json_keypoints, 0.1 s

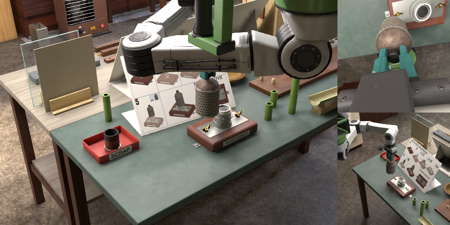R 723 -62 287, 0 0 -100, 2 -100 0, 23. Base. Camera -251 776 911, 70 -49 -51, -59 -81 -3
{"arm": {"points": [723.2, -62.1, 407.1, 722.7, -40.0, 287.2, 723.4, -83.3, 287.1]}, "base": [0.0, 0.0, 0.000]}

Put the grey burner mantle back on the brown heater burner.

{"arm": {"points": [737.8, -114.1, 410.4, 737.7, -96.6, 290.4, 738.2, -131.2, 290.4]}}
